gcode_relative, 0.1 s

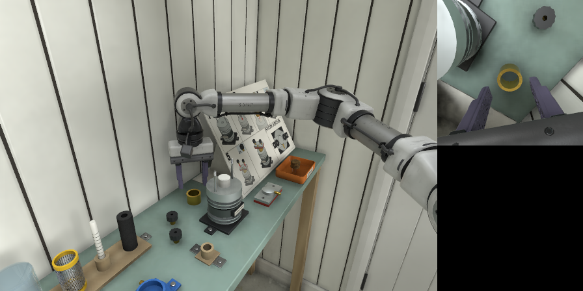R 781 113 64, 0 1 -100, 48 88 1, 56. Camera 276 469 445, 68 -61 -41, -67 -74 -2

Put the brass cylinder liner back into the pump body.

G91 G1 X0.3 Y-0.1 Z-12.4
